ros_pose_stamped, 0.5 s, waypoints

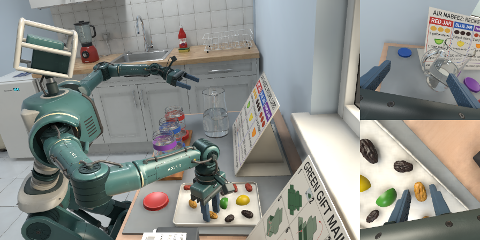R 451 -450 27, 0 0 -100, -82 -57 0, 37. L 619 253 216, 74 -56 -36, -60 -80 0, 110. Base. Camera 265 -1125 637, 17 90 -39, 96 -24 -12
right_pose: {position: {x: 0.4511, y: -0.4503, z: 0.0273}, orientation: {x: 0.885, y: -0.465, z: -0.001, w: 0.001}}
right_gripper: {position: 0.0371}
left_pose: {position: {x: 0.6192, y: 0.2529, z: 0.2165}, orientation: {x: 0.782, y: -0.261, z: 0.537, w: 0.181}}
left_gripper: {position: 0.1097}
base: {forward: 0.0000, left: 0.0000, turn_left: 0.000}

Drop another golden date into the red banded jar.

right_pose: {position: {x: 0.4511, y: -0.4503, z: 0.0272}, orientation: {x: 0.886, y: -0.464, z: 0.001, w: 0.001}}
right_gripper: {position: 0.0296}
left_pose: {position: {x: 0.6192, y: 0.2529, z: 0.2164}, orientation: {x: 0.782, y: -0.261, z: 0.537, w: 0.181}}
base: {forward: -0.0002, left: 0.0000, turn_left: 0.000}
